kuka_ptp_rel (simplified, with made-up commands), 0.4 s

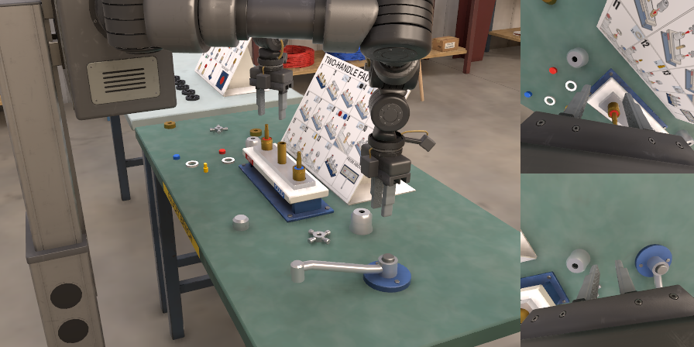R joints 90 32 -121 96 -60 -3 -27, 515 -269 952, 0 0 -100, 1 -100 0, 29. L joints 96 31 -117 111 -66 -3 20, 473 228 1006, 0 0 -100, 54 -84 0, 58. Torso joints 884. Base. Camera -68 -1150 1505, 31 85 -42, 94 -35 -2

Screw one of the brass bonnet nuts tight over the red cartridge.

R: PTP_REL {A1 0.15, A2 0.07, A3 0.03, A4 0.06, A5 -0.09, A6 0.13, A7 -0.02}
L: PTP_REL {A1 -3.30, A2 10.91, A3 -3.55, A4 -8.37, A5 4.51, A6 -0.52, A7 -6.47}
SET_torso({t1 -1.5})
